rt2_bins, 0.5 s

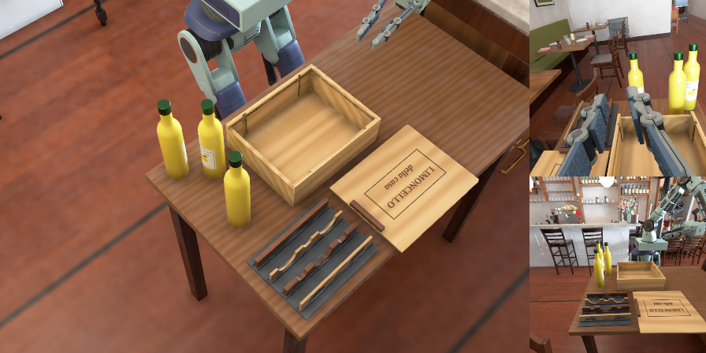R 457 -47 335, 13 -97 -20, -98 -16 11, 25. Base. Camera 997 -876 1287, -39 37 -85, 68 73 1

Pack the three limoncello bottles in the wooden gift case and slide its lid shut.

0 146 97 113 134 127 126 209 128 128 128
